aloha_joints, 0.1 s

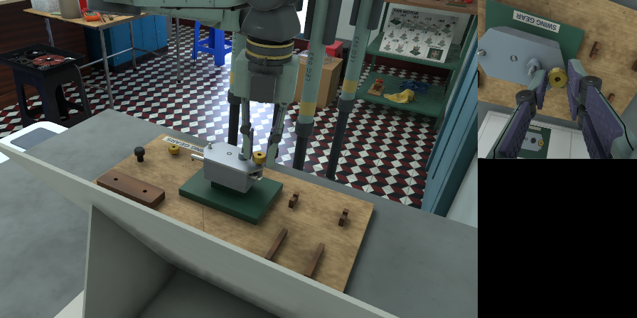R joints 7 103 -78 103 -75 99 -114, 563 346 120, 0 0 -100, -53 85 0, 23. Torso joints 618. Camera 967 666 437, -62 -56 -55, -69 72 5
[0.127, 1.791, -1.359, 1.792, -1.308, 1.722, -1.996, 0.20, 0.618]

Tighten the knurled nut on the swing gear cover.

[0.116, 1.764, -1.343, 1.783, -1.330, 1.754, -2.499, 0.20, 0.619]
